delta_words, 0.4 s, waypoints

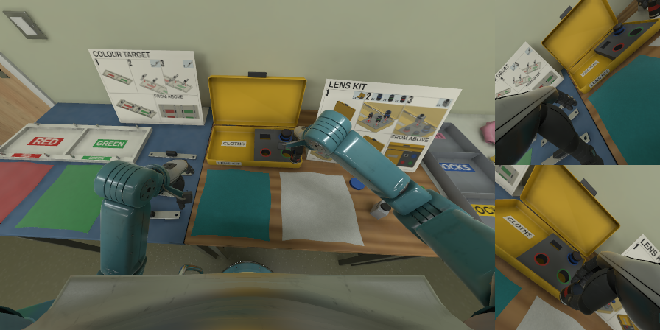R 162 436 354, 0 100 0, 12 0 99, 22, tips 16 30 124, 21 65 125, 4 69 125. L -184 445 231, 0 100 -4, 0 -4 -100, 96, tips 15 12 123, 21 -106 124, 4 -106 125. Base. Head 0 55. Camera 557, 0 82 57, 100 0 0

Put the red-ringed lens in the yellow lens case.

R left 82 down 22 away 72 ccw 7 close 15t503526491i499484495m501489496 L right 0 tipaway 0 B500500500 E500500
